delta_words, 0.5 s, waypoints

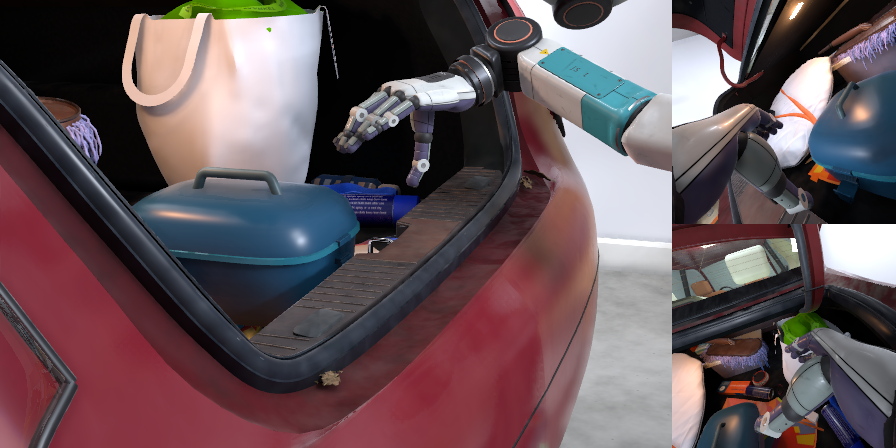R 22 45 1593, -64 59 -49, -62 -1 79, 93, tips 15 -10 122, 21 103 119, 4 105 123, -13 105 119, -28 101 98. L 44 271 1270, -46 87 -19, 78 49 39, 93, tips 15 10 122, 21 -103 119, 4 -105 123, -13 -106 119, -28 -102 98. Camera 483, -1 27 96, 100 3 0

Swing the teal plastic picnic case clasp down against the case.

R right 0 L left 36 down 72 near 23 tipaway 3 ccw 20 tipright 8
